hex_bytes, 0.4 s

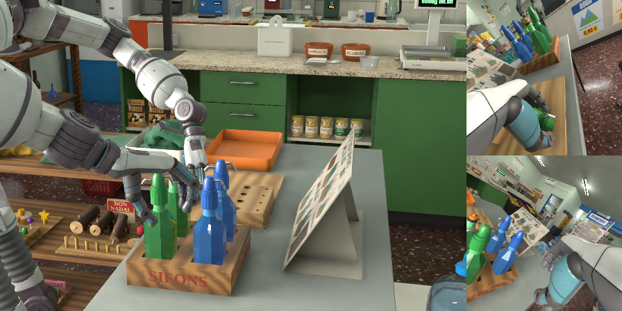R -128 488 1119, 29 95 12, 87 -32 37, 49, tips 22 23 153, 30 93 154, 6 93 154. L -119 710 1778, 1 100 0, -29 0 96, 43, tips 22 -26 153, 34 -90 154, 9 -89 154. Camera 743, 0 32 95, 100 -1 0

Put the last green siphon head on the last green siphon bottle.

800800800800800800952800800800800800800800800800800800800800800800BBF7FC7E280180084280080082A801
